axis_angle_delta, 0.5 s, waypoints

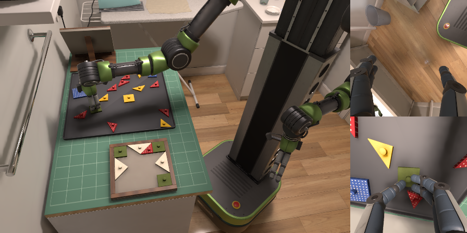R 607 -483 35, 0 0 -100, 14 99 0, 10, tips 0 -14 146, 12 13 146, -12 13 147. L 213 239 21, 36 24 -90, -89 -20 -41, 126, tips 0 75 145, 12 -74 147, -12 -74 147. Base. Camera 895 369 870, -47 -50 -73, -76 64 5

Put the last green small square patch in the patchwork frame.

right position: 0.0 0.0 -0.2; gripper: 0.0; thumb: 0.0 0.5 0.0; index: 0.0 -0.5 0.0; middle: 0.0 -0.5 0.0
left position: 0.0 0.0 0.0
base: 0.0 0.0 0.0
